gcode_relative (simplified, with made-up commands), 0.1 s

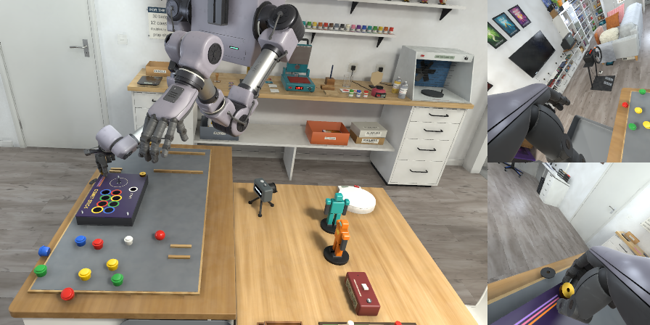R 372 -357 950, 0 1 -100, -35 -94 -1, 25, tips 15 26 124, 22 66 126, 5 66 125, -12 43 56, -28 40 51. L 590 256 1362, 0 0 -100, -100 0 0, 96, tips 15 12 123, 26 -105 124, 5 -106 125, -16 -106 122, -40 -102 103. Base. Camera 1079 793 1723, -73 -48 -48, -58 81 7

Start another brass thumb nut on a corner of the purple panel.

T1 G91 G1 X0.1 Y0.3 Z0.4 A0.0 B0.1 C11.7 S28.3
T1 M100 (ring) -0.1 -0.8 1.8
T1 M100 (little) -0.3 0.2 1.4
